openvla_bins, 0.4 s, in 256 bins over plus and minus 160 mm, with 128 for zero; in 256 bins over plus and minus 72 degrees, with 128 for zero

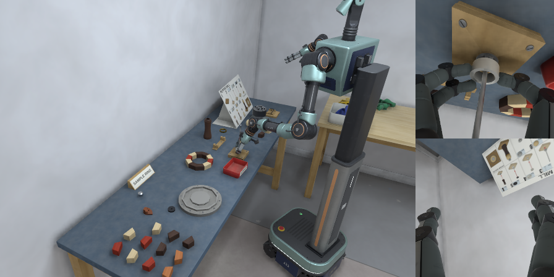R 605 -545 2099, -50 33 80, -82 11 -56, 126, tips 0 -75 146, 12 74 147, -12 74 147. L 182 69 1852, -41 68 61, -22 57 -79, 28, tips 0 24 130, 12 -24 131, -12 -18 129. Base. Camera 1028, 2 -86 -50

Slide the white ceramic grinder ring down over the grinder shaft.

128 128 128 128 128 128 255 128 128 128 128 128 128 128 128 128 127 134 132 128 128 128 25 128 128 128 128 128 128 128 128 128 128 128 128
